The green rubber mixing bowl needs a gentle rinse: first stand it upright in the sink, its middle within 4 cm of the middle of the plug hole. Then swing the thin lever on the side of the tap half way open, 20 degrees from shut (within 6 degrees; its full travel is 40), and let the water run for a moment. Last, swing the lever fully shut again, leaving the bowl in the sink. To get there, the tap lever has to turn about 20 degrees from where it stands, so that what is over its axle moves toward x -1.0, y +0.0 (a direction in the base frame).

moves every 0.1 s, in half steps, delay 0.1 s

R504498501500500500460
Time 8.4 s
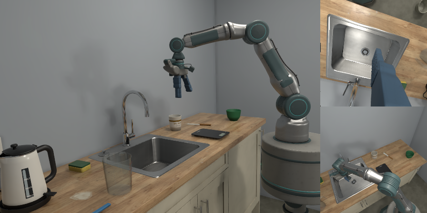C510 R523549576500600500438500422090e617474569

R513500513501502501460
R527506535503506503460
R545510557503508503460
R558514575504512504481
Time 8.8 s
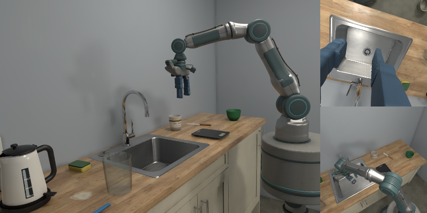C510 R526550580499600501436501423050e619473570

R564518584504514504500
R567520589507514504500
R569520592507514504500
R569520592507514504500
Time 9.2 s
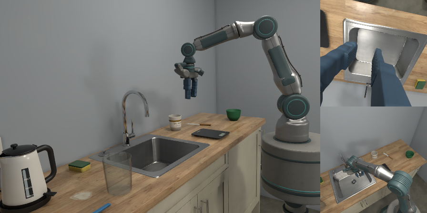C510 R539555598497600505429501430034e629469573

R571520594507514504500
R569520595507516504500
R568520594507516504500
R569522592507514504500
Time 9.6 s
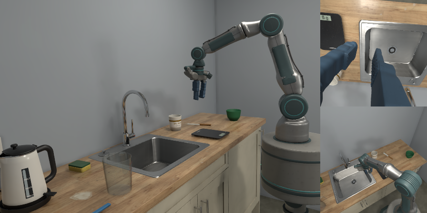C510 R553559617494599509422501438034e639467576

R569522592507514504500
R571522594507516504500
R568520594509516503500
R568520594509514503500
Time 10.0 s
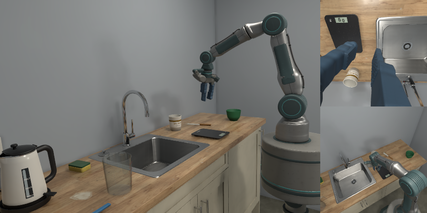C510 R567565637491599513415500447034e644466578

R569520592510514504500
R571522594509516506500
R569520592507516504500
R568522594509514503500
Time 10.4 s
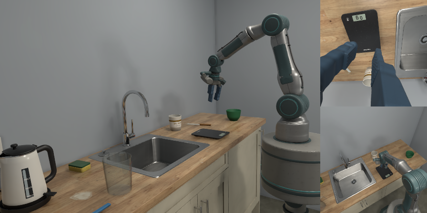C510 R581569656489598519410499456034e647466582

R568522594509514503500
R569522592507516504500
R569520592507516504500
R568522594509516503500
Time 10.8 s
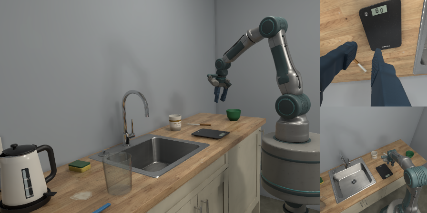C510 R594574675489596524406497465034e647467589

R568522594509514503500
R567522592509514503500
R568520591507516504500
R568520591507516504500
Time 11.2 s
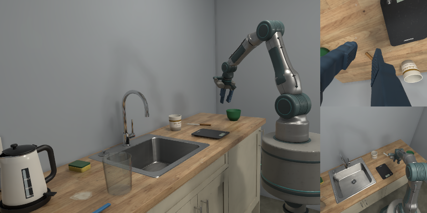C510 R608579695489595529403496475034e648470599

R568520594509516506500
R567522592510516504500
R568522591509514503500
R568522591507514504500
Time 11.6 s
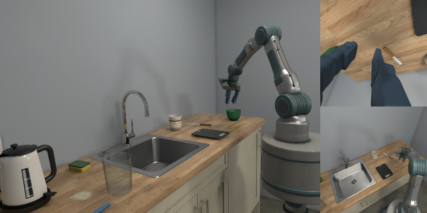C510 R622584714489593535401493486034e650475612

R567520592507516504500
R567520592507516504500
R567520592509516503500
R568522591510514504500
